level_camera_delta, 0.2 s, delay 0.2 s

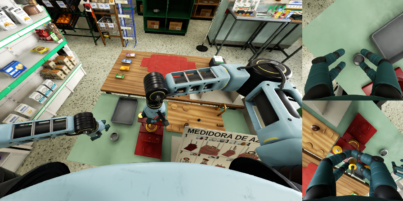R 13 450 196, 0 100 -1, -87 0 -49, 0, tips 19 -8 128, 19 4 127, -19 14 130, -19 -15 131. L -298 599 177, -15 98 14, 69 0 72, 36, tips 19 26 131, 19 -26 131, -19 -26 131, -19 26 131. Base. Camera 729, 0 84 55, 100 0 0

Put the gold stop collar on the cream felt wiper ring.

R500500500500500500515t500488503i500515504m500505500r500496500 L500500500500500500501t500500500i500501500m500500500r500500500 B500500500
